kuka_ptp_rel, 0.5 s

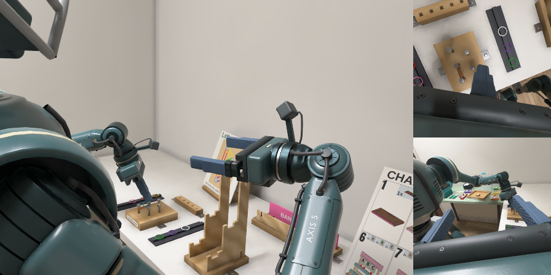R joints 41 30 -14 103 -52 88 -52, 391 -98 340, -32 95 -7, 94 32 9, 110. L joints 24 60 -24 118 -115 80 5, 450 282 92, 35 -23 -91, -53 -85 1, 0. Torso joints 377. Base. Camera -9 -586 530, 59 77 -25, 80 -60 3

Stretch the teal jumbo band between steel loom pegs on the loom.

L: PTP_REL {A1 -0.84, A2 -1.89, A3 -2.01, A4 0.28, A5 -4.07, A6 -0.93, A7 3.06}
